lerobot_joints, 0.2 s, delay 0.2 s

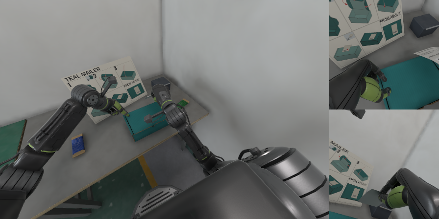R joints 9 12 -16 129 -18 -51 31, 532 -166 205, 78 4 -63, 63 -7 78, 0, tips 15 39 124, 17 49 125, 6 45 63, -10 43 56, -22 42 51. L joints 60 20 -54 92 55 -85 77, 521 -8 135, -28 -51 -82, -92 -11 38, 7, tips 15 -31 125, 15 -62 125, 6 -43 74, -10 -40 66, -21 -39 59. Torso joints 368. Base. Camera 95 -33 576, 62 -28 -74, -42 -91 0
{"right_j1.pos": 8.9, "right_j2.pos": 12.2, "right_j3.pos": -15.7, "right_j4.pos": 128.8, "right_j5.pos": -17.6, "right_j6.pos": -51.1, "right_j7.pos": 30.8, "right_grip.pos": 0, "right_thumb_x.pos": 15.0, "right_thumb_y.pos": 39.1, "right_thumb_z.pos": 124.1, "right_index_x.pos": 16.9, "right_index_y.pos": 49.2, "right_index_z.pos": 124.8, "right_middle_x.pos": 6.3, "right_middle_y.pos": 44.6, "right_middle_z.pos": 62.6, "right_ring_x.pos": -10.0, "right_ring_y.pos": 43.1, "right_ring_z.pos": 55.9, "right_little_x.pos": -21.9, "right_little_y.pos": 41.8, "right_little_z.pos": 50.9, "left_j1.pos": 60.2, "left_j2.pos": 20.0, "left_j3.pos": -54.3, "left_j4.pos": 91.9, "left_j5.pos": 55.1, "left_j6.pos": -84.8, "left_j7.pos": 77.1, "left_grip.pos": 7, "left_thumb_x.pos": 15.1, "left_thumb_y.pos": -30.7, "left_thumb_z.pos": 124.6, "left_index_x.pos": 15.4, "left_index_y.pos": -61.6, "left_index_z.pos": 125.0, "left_middle_x.pos": 6.3, "left_middle_y.pos": -43.5, "left_middle_z.pos": 74.1, "left_ring_x.pos": -10.1, "left_ring_y.pos": -40.1, "left_ring_z.pos": 65.7, "left_little_x.pos": -21.4, "left_little_y.pos": -38.9, "left_little_z.pos": 59.4, "t1.pos": 367.9, "forward.pos": 0.0, "left.pos": 0.0, "turn_left.pos": 0.0}

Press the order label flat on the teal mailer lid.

{"right_j1.pos": -9.0, "right_j2.pos": 9.9, "right_j3.pos": -17.9, "right_j4.pos": 125.0, "right_j5.pos": -47.3, "right_j6.pos": -24.8, "right_j7.pos": 54.3, "right_grip.pos": 0, "right_thumb_x.pos": 18.1, "right_thumb_y.pos": 51.4, "right_thumb_z.pos": 119.5, "right_index_x.pos": 18.7, "right_index_y.pos": 42.6, "right_index_z.pos": 121.2, "right_middle_x.pos": 6.3, "right_middle_y.pos": 44.6, "right_middle_z.pos": 62.7, "right_ring_x.pos": -10.1, "right_ring_y.pos": 43.5, "right_ring_z.pos": 55.8, "right_little_x.pos": -21.2, "right_little_y.pos": 41.0, "right_little_z.pos": 51.5, "left_j1.pos": 60.2, "left_j2.pos": 19.9, "left_j3.pos": -54.3, "left_j4.pos": 91.6, "left_j5.pos": 55.0, "left_j6.pos": -84.6, "left_j7.pos": 76.9, "left_grip.pos": 8, "left_thumb_x.pos": 15.2, "left_thumb_y.pos": -30.8, "left_thumb_z.pos": 124.6, "left_index_x.pos": 15.0, "left_index_y.pos": -61.9, "left_index_z.pos": 125.0, "left_middle_x.pos": 6.2, "left_middle_y.pos": -43.4, "left_middle_z.pos": 74.0, "left_ring_x.pos": -10.1, "left_ring_y.pos": -40.1, "left_ring_z.pos": 65.8, "left_little_x.pos": -21.1, "left_little_y.pos": -38.9, "left_little_z.pos": 59.5, "t1.pos": 368.6, "forward.pos": 0.0, "left.pos": 0.0, "turn_left.pos": 0.0}
